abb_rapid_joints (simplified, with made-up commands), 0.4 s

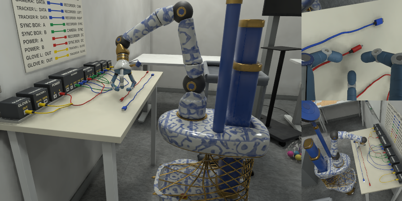R joints 13 7 11 115 33 72 -61, 395 113 840, -14 54 -83, 74 61 28, 40, tips 0 -28 133, 24 14 133, -24 14 132. Torso joints 301. Base. Camera 74 1070 1156, 18 -92 -35, -98 -19 1
MoveAbsJ [13.4,7.0,10.8,115.4,32.6,71.7,-61.0], v10, fine, tool0;
g_MoveTo 39.6;
Set_thumb [0.0,-27.8,132.9];
Set_index [23.8,13.8,132.7];
Set_middle [-24.3,14.2,132.3];
Set_torso [300.7];
Set_base [0.0,0.0,0.0];

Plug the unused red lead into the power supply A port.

MoveAbsJ [11.3,6.2,12.1,121.6,36.0,63.0,-57.6], v100, fine, tool0;
g_MoveTo 24.4;
Set_thumb [0.0,-20.5,132.9];
Set_index [15.9,9.7,132.8];
Set_middle [-16.7,9.8,133.2];
Set_base [0.1,0.0,0.0];
